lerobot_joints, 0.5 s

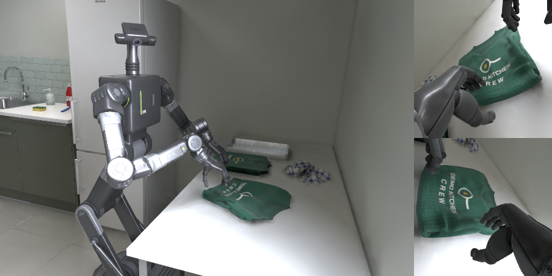R joints 31 32 -46 113 30 -71 24, 440 -85 918, 3 2 -100, 86 50 4, 57, tips 15 11 124, 21 83 126, 4 83 126, -13 84 122, -27 85 110. L joints 20 34 -45 126 14 -83 43, 382 114 915, 3 -1 -100, -97 22 -3, 58, tips 15 -10 124, 21 -83 126, 4 -83 125, -13 -84 122, -27 -85 109. Torso joints 390. Base. Camera 764 -1245 1450, -29 92 -26, 95 31 4
{"right_j1.pos": 30.6, "right_j2.pos": 31.8, "right_j3.pos": -46.5, "right_j4.pos": 112.6, "right_j5.pos": 30.2, "right_j6.pos": -71.5, "right_j7.pos": 23.8, "right_grip.pos": 60, "right_thumb_x.pos": 15.2, "right_thumb_y.pos": 11.0, "right_thumb_z.pos": 124.2, "right_index_x.pos": 20.8, "right_index_y.pos": 83.4, "right_index_z.pos": 125.5, "right_middle_x.pos": 3.8, "right_middle_y.pos": 83.3, "right_middle_z.pos": 125.6, "right_ring_x.pos": -12.7, "right_ring_y.pos": 83.5, "right_ring_z.pos": 121.9, "right_little_x.pos": -27.5, "right_little_y.pos": 85.2, "right_little_z.pos": 109.5, "left_j1.pos": 20.2, "left_j2.pos": 34.1, "left_j3.pos": -45.2, "left_j4.pos": 126.3, "left_j5.pos": 13.9, "left_j6.pos": -83.0, "left_j7.pos": 43.1, "left_grip.pos": 60, "left_thumb_x.pos": 14.9, "left_thumb_y.pos": -10.2, "left_thumb_z.pos": 124.0, "left_index_x.pos": 20.6, "left_index_y.pos": -83.2, "left_index_z.pos": 125.5, "left_middle_x.pos": 3.6, "left_middle_y.pos": -83.3, "left_middle_z.pos": 125.1, "left_ring_x.pos": -12.7, "left_ring_y.pos": -83.6, "left_ring_z.pos": 122.0, "left_little_x.pos": -27.5, "left_little_y.pos": -85.5, "left_little_z.pos": 109.1, "t1.pos": 389.6, "forward.pos": 0.0, "left.pos": 0.0, "turn_left.pos": 0.0}

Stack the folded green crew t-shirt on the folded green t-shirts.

{"right_j1.pos": 38.0, "right_j2.pos": 32.6, "right_j3.pos": -47.1, "right_j4.pos": 95.4, "right_j5.pos": 49.4, "right_j6.pos": -59.2, "right_j7.pos": -0.8, "right_grip.pos": 60, "right_thumb_x.pos": 15.2, "right_thumb_y.pos": 11.1, "right_thumb_z.pos": 124.2, "right_index_x.pos": 20.5, "right_index_y.pos": 82.9, "right_index_z.pos": 125.0, "right_middle_x.pos": 4.5, "right_middle_y.pos": 83.4, "right_middle_z.pos": 125.0, "right_ring_x.pos": -12.7, "right_ring_y.pos": 83.7, "right_ring_z.pos": 121.9, "right_little_x.pos": -27.4, "right_little_y.pos": 85.2, "right_little_z.pos": 109.5, "left_j1.pos": 18.8, "left_j2.pos": 18.9, "left_j3.pos": -50.5, "left_j4.pos": 120.6, "left_j5.pos": -7.5, "left_j6.pos": -97.0, "left_j7.pos": 57.9, "left_grip.pos": 61, "left_thumb_x.pos": 14.8, "left_thumb_y.pos": -10.3, "left_thumb_z.pos": 124.0, "left_index_x.pos": 20.8, "left_index_y.pos": -83.6, "left_index_z.pos": 124.9, "left_middle_x.pos": 4.1, "left_middle_y.pos": -83.1, "left_middle_z.pos": 124.9, "left_ring_x.pos": -12.7, "left_ring_y.pos": -83.7, "left_ring_z.pos": 122.0, "left_little_x.pos": -27.2, "left_little_y.pos": -85.5, "left_little_z.pos": 108.9, "t1.pos": 389.6, "forward.pos": 0.1, "left.pos": 0.0, "turn_left.pos": 0.0}
